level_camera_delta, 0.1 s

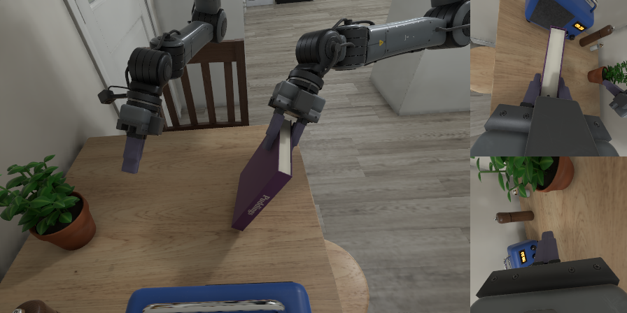R -251 381 383, -29 72 -63, -4 65 76, 0. L 54 366 396, -44 68 -59, -88 -46 13, 32. Camera 1285, -6 69 72, 100 8 0

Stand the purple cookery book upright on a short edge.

R500500500 L489491498497508486468
